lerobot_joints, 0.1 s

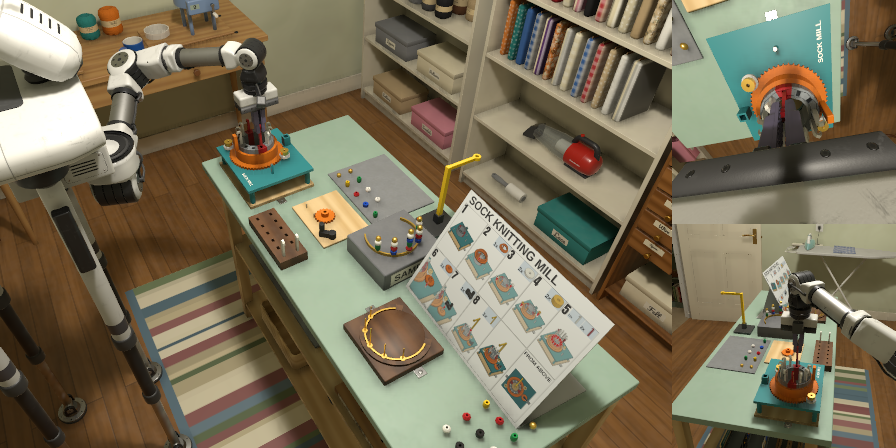R joints -71 106 72 111 68 100 44, 656 84 194, 0 0 -100, -100 0 0, 5. Torso joints 547. Base. Camera 179 -1167 1083, 36 62 -69, 86 -50 0
{"j1.pos": -70.6, "j2.pos": 106.4, "j3.pos": 71.6, "j4.pos": 111.4, "j5.pos": 67.8, "j6.pos": 100.2, "j7.pos": 44.3, "grip.pos": 5, "t1.pos": 546.8, "forward.pos": 0.0, "left.pos": 0.0, "turn_left.pos": 0.0}

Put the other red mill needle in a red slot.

{"j1.pos": -70.7, "j2.pos": 106.1, "j3.pos": 72.0, "j4.pos": 111.7, "j5.pos": 68.2, "j6.pos": 99.9, "j7.pos": 44.2, "grip.pos": 0, "t1.pos": 546.7, "forward.pos": 0.0, "left.pos": 0.0, "turn_left.pos": 0.0}
